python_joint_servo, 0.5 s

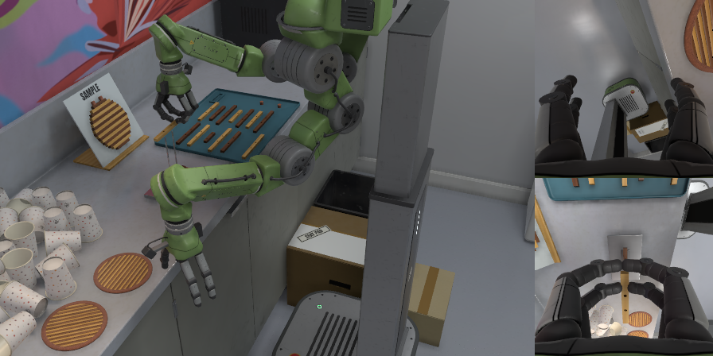R joints -35 21 67 29 109 160 -35, 504 103 189, 0 0 -100, -100 0 0, 0, tips 18 -8 130, 18 5 130, -18 12 131, -18 -10 130. L joints 62 -32 80 60 127 139 -145, 251 518 42, 0 0 -100, 87 -50 0, 126, tips 18 74 147, 18 -74 147, -18 -74 147, -18 74 147. Torso joints 775. Base. Camera -308 1288 940, 34 -75 -56, -92 -40 -3
right.servo_j([-0.617, 0.364, 1.175, 0.506, 1.907, 2.793, -0.615])
right.gripper.move(0.000)
right.move_thumb(0.018, -0.008, 0.130)
right.move_index(0.018, 0.005, 0.130)
right.move_middle(-0.018, 0.012, 0.131)
right.move_ring(-0.018, -0.010, 0.130)
left.servo_j([1.084, -0.559, 1.401, 1.049, 2.216, 2.425, -2.532])
left.gripper.move(0.126)
left.move_thumb(0.018, 0.074, 0.147)
left.move_index(0.018, -0.074, 0.147)
left.move_middle(-0.018, -0.074, 0.147)
left.move_ring(-0.018, 0.074, 0.147)
torso.move(0.775)
base.move(0.000, 0.000, 0.000)

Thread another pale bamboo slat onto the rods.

right.servo_j([-0.620, 0.331, 1.186, 0.491, 2.009, 2.680, -0.510])
right.move_thumb(0.018, -0.007, 0.129)
right.move_index(0.018, 0.002, 0.128)
right.move_middle(-0.018, 0.009, 0.129)
right.move_ring(-0.018, -0.007, 0.129)
left.servo_j([1.084, -0.543, 1.361, 1.077, 2.210, 2.433, -2.538])
torso.move(0.779)
